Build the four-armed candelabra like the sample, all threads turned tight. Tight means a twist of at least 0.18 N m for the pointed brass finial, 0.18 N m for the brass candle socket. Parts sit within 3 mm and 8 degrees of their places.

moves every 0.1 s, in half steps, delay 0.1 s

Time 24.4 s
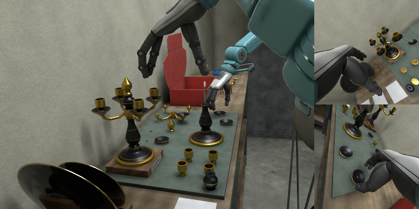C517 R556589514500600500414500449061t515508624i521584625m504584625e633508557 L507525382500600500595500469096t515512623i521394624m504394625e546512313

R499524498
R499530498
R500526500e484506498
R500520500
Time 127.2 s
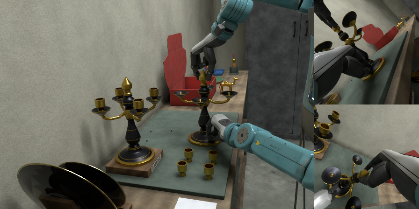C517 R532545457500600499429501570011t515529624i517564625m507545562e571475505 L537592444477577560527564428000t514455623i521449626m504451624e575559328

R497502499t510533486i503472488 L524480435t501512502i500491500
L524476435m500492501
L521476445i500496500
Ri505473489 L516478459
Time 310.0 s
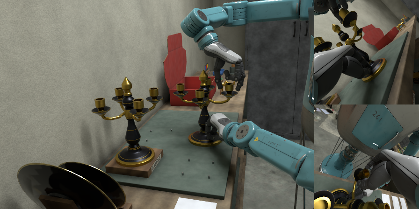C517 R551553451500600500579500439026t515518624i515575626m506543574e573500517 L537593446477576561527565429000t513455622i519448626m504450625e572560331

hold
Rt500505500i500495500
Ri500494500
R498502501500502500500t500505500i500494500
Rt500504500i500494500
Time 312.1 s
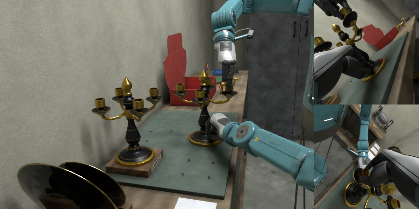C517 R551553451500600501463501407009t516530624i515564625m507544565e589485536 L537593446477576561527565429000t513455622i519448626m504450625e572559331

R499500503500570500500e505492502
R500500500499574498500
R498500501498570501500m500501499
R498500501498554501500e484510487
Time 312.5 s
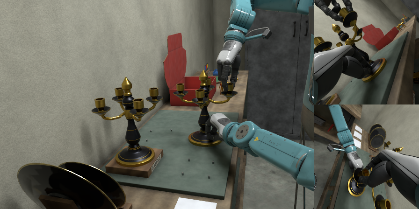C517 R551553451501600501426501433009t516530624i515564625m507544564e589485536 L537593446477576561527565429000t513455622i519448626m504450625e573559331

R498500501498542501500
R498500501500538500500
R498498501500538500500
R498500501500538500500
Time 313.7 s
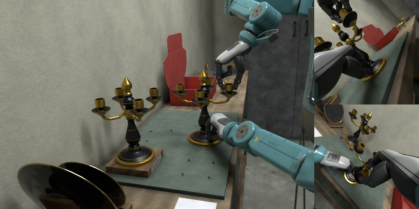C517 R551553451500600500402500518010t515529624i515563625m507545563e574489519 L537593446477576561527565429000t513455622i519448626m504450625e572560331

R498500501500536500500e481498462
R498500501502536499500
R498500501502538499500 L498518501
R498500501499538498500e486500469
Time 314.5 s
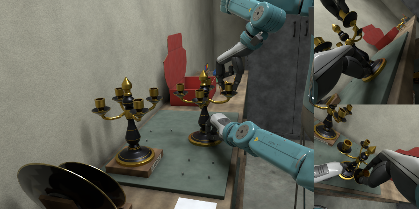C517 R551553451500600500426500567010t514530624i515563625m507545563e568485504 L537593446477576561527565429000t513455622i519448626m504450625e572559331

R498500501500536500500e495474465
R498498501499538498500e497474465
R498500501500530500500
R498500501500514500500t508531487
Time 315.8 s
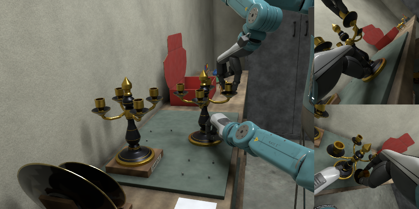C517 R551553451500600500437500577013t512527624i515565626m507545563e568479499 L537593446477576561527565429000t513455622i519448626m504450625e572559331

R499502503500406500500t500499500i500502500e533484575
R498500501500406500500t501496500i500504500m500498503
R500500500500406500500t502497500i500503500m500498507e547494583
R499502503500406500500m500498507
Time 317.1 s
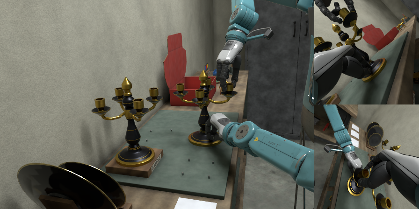C517 R551553451500600500426500432018t515524624i515570626m506543574e588472530 L537593446477576561527565429000t513455622i519448626m504450625e572559331

Rt500505500i500494500
R498502501500502500500t500502500i500493500
Rt501511497i502488496m500500499
R500502500499504498500t502523492i504477491m500500497
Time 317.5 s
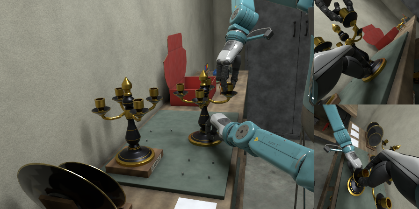C517 R551553451500600500426500433012t515527625i515564626m506543574e588473530 L537593446477576561527565429000t513455622i519448626m504450625e572559331

R501502502499516498500t504532487i506469485
R500500500500528500500i506470486m500500497e491506493
R498500501500536500500t504531488i506469486m500500497
R498500501500538500500m500500497
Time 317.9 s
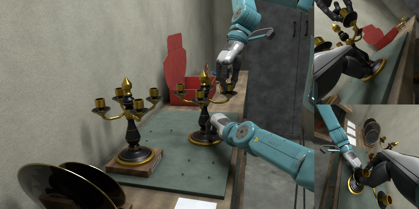C517 R551553451500600500419500441009t514529624i515563625m506543571e587474530 L537593446477576561527565429000t513455622i519448626m504450625e572560331

R499500503500538500500t507531487m500500497
R499500503500536500500
R499500503500536500500t509531487m500500497
R499500503500536500500
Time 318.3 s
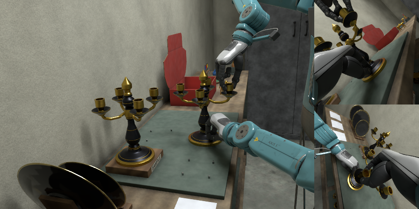C517 R551553451500600500405500468009t511529624i515563625m506543567e583476526 L537593446477576561527565429000t513455622i519448626m504450625e572560331

R498500501500536500500t510531487m500500497e478498472
R499500503502536499500
R499500503502528499500
R499500503500518500500t511531487m500501499
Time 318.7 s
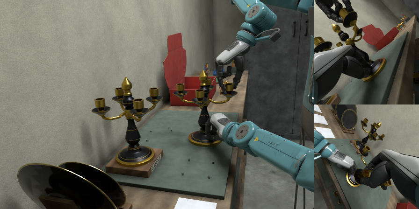C517 R551553451500600500400500493009t510530624i516563625m506543564e579476520 L537593446477576561527565429000t513455622i519448626m504450625e572559331

R499500503500514500500
R499500503500514500500
R499500503500512500500t513531487
R499500503500512500500
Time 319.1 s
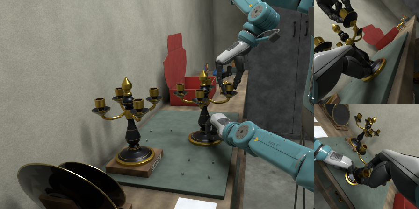C517 R551553451500600500400500503009t509530624i516563625m506544563e577477518 L537593446477576561527565429000t513455622i519448626m504450625e572559331

R499500503501514497500
R499500503501514497500
R499500503500514500500t514531487i505470486m500501500
R499500503500514500500e494492485
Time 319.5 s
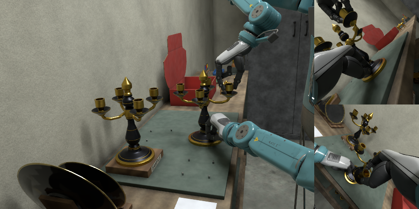C517 R551553451500600500401500511009t509529624i516563625m506544563e576477517 L537593446477576561527565429000t513455622i519448626m504450625e572559331

R498500501500496500500t516532487
hold
hold
hold
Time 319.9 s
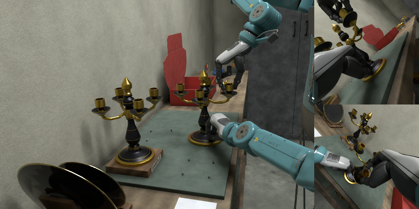C517 R551553451500600500401500511010t511529624i517563625m506545563e576476516 L537593446477576561527565429000t513455622i519448625m504450625e572559331

hold
Rt510520494i502481493
R498500501501500497500t502503499i500497499
Rt500499500i500501500
R500502500500494500500t500499500i499501500
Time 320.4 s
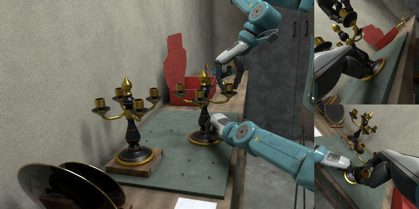C517 R551553451501600500401501510012t510528624i518564626m506545563e576476516 L537593446477576561527565429000t513455622i519448625m504450625e572559331

R500502500500460500500t501499500i500502500
R499502503499422498500t501498500i500502500
R497500503500402500500t502493500i500507500m500499503
R499500503498402501500t503491500i499510500m500498507e551488555
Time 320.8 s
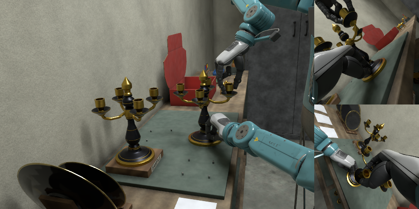C517 R551553451501600501407501464017t511524624i517568626m506545564e583477527 L537593446477576561527565429000t513455622i519448625m504450625e572559331

R498500501500416500500t503493500i498507499m500498508
R498500501500432500500m500500506
R500502500499440498500t502499500i499501500m500500504e510442477
R498500501497446499500m500500503e504448471
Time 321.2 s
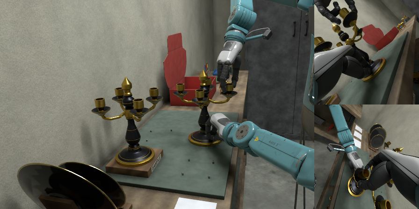C517 R551553451501600501435501424026t514518624i515575625m506543572e588472530 L537593446477576561527565429000t513455622i519448625m504450625e573559332

R494498500498454501500e499498498
R496500501501456502500t500501500e497554531
R499502503500456500500e494588539
R498502501499452498500e494592534
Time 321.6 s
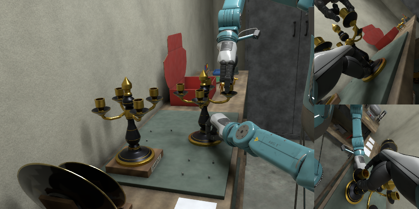C517 R551553451500600501464501407026t515518624i515576625m506543574e588471529 L537593446477576561526565429000t513455622i519448625m504449625e572559331

R499502503500434500500e483592513
R501502502500414500500
R498500501500402500500
R498500501500398500500
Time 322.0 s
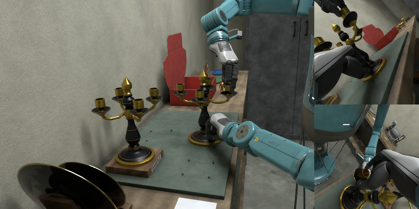C517 R551553451500600501525501403026t515519624i515575625m506543574e582493530 L537593446477576561527565429000t513455622i519448625m504449625e572559331

R500502500500398500500e446522431
R500500500500402500500
R496486500501436502500
R492474495501474502500 L498518501
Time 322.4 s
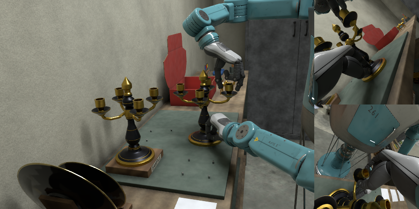C517 R551552451500600500576500435026t515519624i515575625m506543574e574496520 L537593446477576561527565429000t513455622i519448625m504449625e572560331

R474476478
R456488459502500499500e473490442
R442492456
R437490464
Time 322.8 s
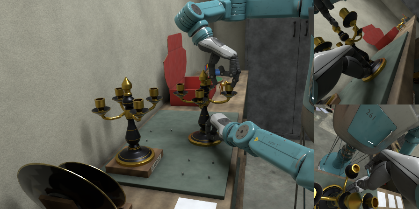C517 R543548444500600500579500439026t515519624i515575625m506543574e568494507 L537593446477576561527565429000t513455622i519448625m504449625e572559331

R441488475
R446488482
R453490488
R460492490
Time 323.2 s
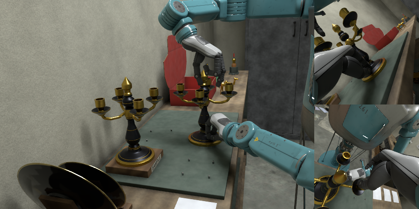C517 R531545439500600500579500439026t515519624i515575625m506543574e564495494 L537593446477576561527565429000t513455622i519448625m504449625e572559331

R467494493
R474496495
R484510498
R494526500
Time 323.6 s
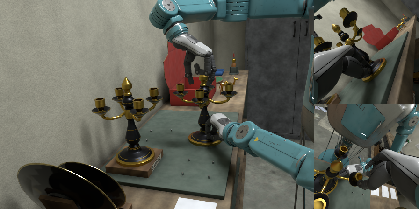C517 R526545438500600500579501439026t515519624i515575625m506543574e563495486 L537593446477576561527565429000t513455622i519448625m504449625e572559331

R499532503
R499530503
R498526501
R498522501
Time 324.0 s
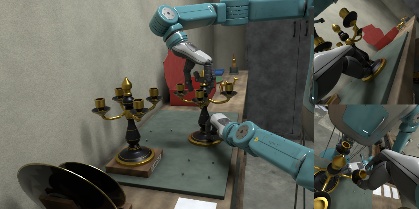C517 R526550438499600500579501439026t515519624i515575625m506543574e563498487 L537593446477576561527565429000t513455622i519448625m504449625e572559331

R498514501
R498508501
hold
hold
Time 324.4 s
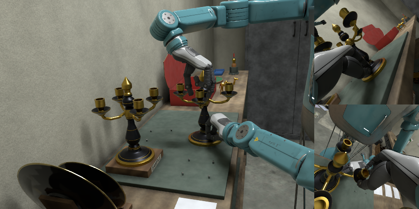C517 R526553438499600500579501439026t515519624i515575625m506543574e563500486 L537593446477576561527565429000t513455622i519448625m504449625e572559331

hold
R500500504t500504500i500495500
R500500506
R500500504500502500500t500504500i500495500
Rt500503500i500495500
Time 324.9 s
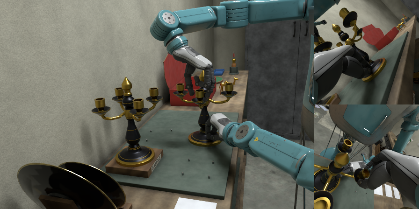C517 R527553439499600501579501439020t515522624i515571626m506543574e564500488 L537593446477576561527565429000t513455622i519448625m504449625e572559331

Rt500503500i500495500
R498502501499502498500t500503500i500494500
Rt500503500i500494500
R499502503500502500500t500503500i500499499
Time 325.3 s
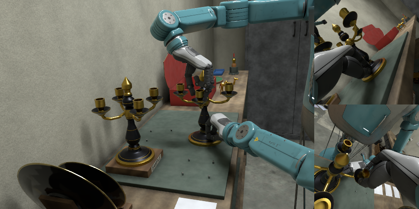C517 R527553438500600500578500438014t515525624i515566626m506543574e564500488 L537593446477576561527565429000t513455622i519448625m504449625e572559331

Rt500503500i500500499
R497500503500508500500t500504499i501493498
R498500501500536500500t501515496i503480495m500500498
R498502501500566500500t503526491i505470489m500500497
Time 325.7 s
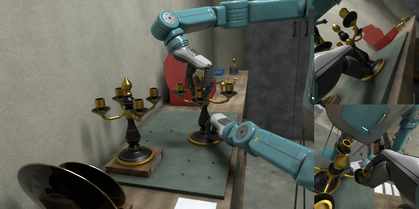C517 R527553438500600501571501429011t515528624i516564625m506543574e564500492 L537593446477576561527565429000t513455622i519448625m504449625e572559331

R497500503498580501500t503530489i505468486m500500497
R497500503498584501500t505530488m500500497e526490591
R497500503498586501500t505530488i506469486m500500497
R497500503500586500500m500500497e530466568
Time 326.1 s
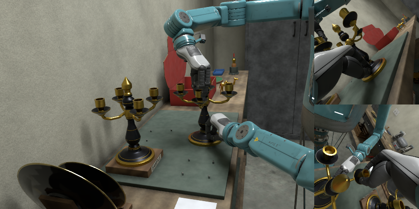C517 R527553438499600501519501402009t513529624i516563625m507543569e569498510 L537593446477576561527565429000t513455622i519448625m504449625e572560331

R497500503500586500500m500500497
R497500503498582501500e523434532
R499500503498566501500m500500497
R499500503498550501500
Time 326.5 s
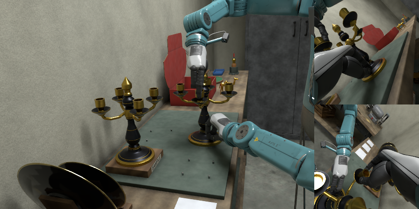C517 R527553438500600501463501407009t514529624i515563625m507543566e574486517 L537593446477576561526565429000t513455622i519448625m504449625e572559331

R498500501500542500500
R499500503500538500500t506529488m500501498
R499500503500538500500
R499500503499538498500
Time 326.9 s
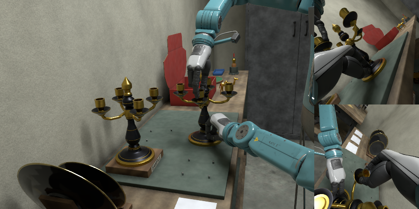C517 R527553438500600501441500419010t514529624i515563625m507544564e575478516 L537593446477576561526565429000t513455622i519448625m504449625e572559331

R499500503499538498500e499484485
R499500503500538500500
R500500500500538500500
R500500500500538500500
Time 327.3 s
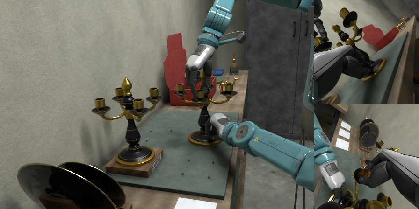C517 R527553438500600500421500439010t515529624i515563625m507544563e575474513 L537593446477576561526565429000t513455622i519448625m504449625e572559331

R500500500500538500500
R498500501500538500500
R498500501500538500500
R500500500500538500500e491498476
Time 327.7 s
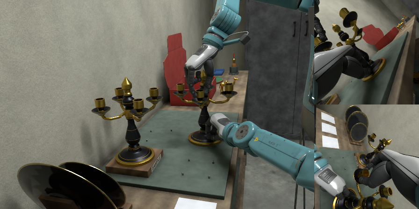C517 R526553438500600500407500463010t515529624i515563625m507544563e574474511 L537593446477576561526565429000t513455622i519448625m504449625e572559331

R500500500502538499500
R500500500502538499500
R498500501500538500500
R500500500500538500500
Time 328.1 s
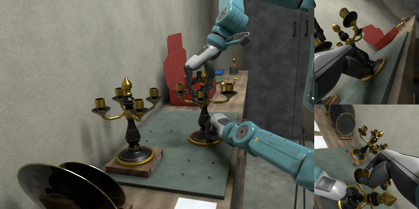C517 R526553438500600500400500494010t514529624i515563625m507544563e571474504 L537593446477576561527565429000t513455622i519448625m504449625e572560331

R500500500500538500500e492494467
R500500500500536500500
R500500500499536498500
R498500501499538498500
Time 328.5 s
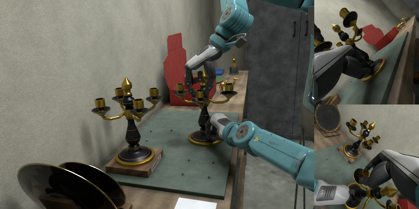C517 R526553439500600500402500521010t514529624i515563625m507544563e569474498 L537593446477576561526565429000t513455622i519448625m504449625e572559331

R500500500500538500500e489514472
R500500500502538499500e487526477
R500500500499538498500e486532480
R500500500499536498500e487538483
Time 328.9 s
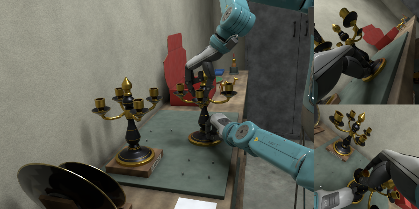C517 R526553439500600500412500547010t514529624i515563625m507544563e567479493 L537593446477576561527565429000t513455622i519448625m504449625e572559331

R500500500500536500500e487542483
R500500500500538500500e488544479
R500500500500538500500e490542480
R500500500499538498500e491540478
